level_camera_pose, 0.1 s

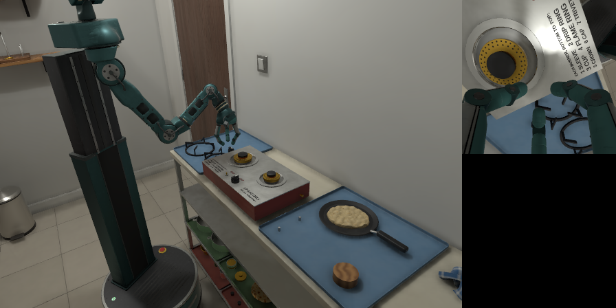R -57 614 1329, 0 100 -1, -88 0 48, 36, tips 0 -26 152, 23 13 152, -23 13 152. Base. Camera 789, -3 46 89, 100 7 0
R486653582500600499412500548036t500500500i500500500m500500500 B500500500

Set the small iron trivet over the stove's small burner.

R479661591500600500408500539036i501500500
